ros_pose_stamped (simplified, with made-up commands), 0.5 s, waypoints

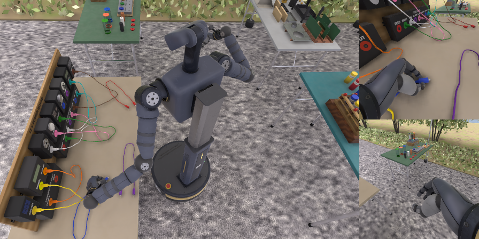R 407 -397 1117, 19 50 -85, 94 -34 0, 13, tips 15 27 124, 16 67 126, 6 43 74, -10 40 66, -22 39 60. L 38 585 796, 14 -52 -85, -97 -25 0, 2, tips 15 -33 124, 17 -58 125, 6 -44 69, -9 -40 61, -21 -40 55. Base. Camera -515 529 2057, 43 -37 -82, -59 -80 6
right_pose: {position: {x: 0.4073, y: -0.3971, z: 1.1171}, orientation: {x: -0.788, y: -0.551, z: -0.227, w: 0.156}}
right_gripper: {position: 0.0131}
right_thumb: {thumb_x: 0.0151, thumb_y: 0.0272, thumb_z: 0.1239}
right_index: {index_x: 0.0156, index_y: 0.0674, index_z: 0.1258}
right_middle: {middle_x: 0.0061, middle_y: 0.0432, middle_z: 0.0744}
right_ring: {ring_x: -0.0101, ring_y: 0.0400, ring_z: 0.0665}
right_little: {little_x: -0.0217, little_y: 0.0393, little_z: 0.0601}
left_pose: {position: {x: 0.0382, y: 0.5847, z: 0.7956}, orientation: {x: 0.760, y: -0.588, z: 0.220, w: 0.170}}
left_gripper: {position: 0.0024}
left_thumb: {thumb_x: 0.0152, thumb_y: -0.0333, thumb_z: 0.1242}
left_index: {index_x: 0.0170, index_y: -0.0580, index_z: 0.1254}
left_middle: {middle_x: 0.0062, middle_y: -0.0435, middle_z: 0.0686}
left_ring: {ring_x: -0.0094, ring_y: -0.0400, ring_z: 0.0612}
left_little: {little_x: -0.0205, little_y: -0.0398, little_z: 0.0550}
base: {forward: 0.0000, left: 0.0000, turn_left: 0.000}

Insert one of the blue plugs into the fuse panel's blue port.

right_pose: {position: {x: 0.4074, y: -0.3981, z: 1.1162}, orientation: {x: -0.788, y: -0.551, z: -0.226, w: 0.156}}
right_gripper: {position: 0.0130}
right_thumb: {thumb_x: 0.0152, thumb_y: 0.0271, thumb_z: 0.1239}
right_index: {index_x: 0.0156, index_y: 0.0671, index_z: 0.1250}
right_middle: {middle_x: 0.0060, middle_y: 0.0432, middle_z: 0.0745}
right_ring: {ring_x: -0.0102, ring_y: 0.0401, ring_z: 0.0662}
right_little: {little_x: -0.0214, little_y: 0.0393, little_z: 0.0601}
left_pose: {position: {x: 0.0513, y: 0.5688, z: 0.8256}, orientation: {x: 0.760, y: -0.586, z: 0.223, w: 0.171}}
left_gripper: {position: 0.0000}
left_thumb: {thumb_x: 0.0170, thumb_y: -0.0493, thumb_z: 0.1189}
left_index: {index_x: 0.0189, index_y: -0.0424, index_z: 0.1189}
left_middle: {middle_x: 0.0063, middle_y: -0.0436, middle_z: 0.0639}
left_ring: {ring_x: -0.0104, ring_y: -0.0409, ring_z: 0.0576}
left_little: {little_x: -0.0208, little_y: -0.0406, little_z: 0.0519}
base: {forward: 0.0001, left: 0.0000, turn_left: 0.000}
